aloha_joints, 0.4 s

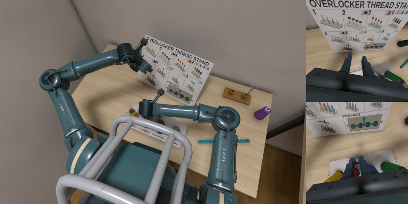R joints 94 -6 -95 100 -113 92 105, 394 111 155, 47 -1 -88, 0 -100 2, 17. L joints 113 55 -100 105 -87 71 26, 528 220 272, 43 -19 -88, -41 -91 0, 29. Torso joints 374. Base. Camera 70 -53 963, 38 22 -90, 41 -91 -5
[1.968, 0.962, -1.738, 1.824, -1.524, 1.231, 0.455, 0.26, 1.643, -0.097, -1.658, 1.742, -1.981, 1.612, 1.841, 0.15, 0.374, 0.000, 0.000, 0.000]

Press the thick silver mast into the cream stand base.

[1.965, 0.960, -1.738, 1.817, -1.521, 1.230, 0.449, 0.26, 1.623, -0.100, -1.683, 1.733, -2.000, 1.593, 1.844, 0.00, 0.373, 0.000, 0.000, 0.000]
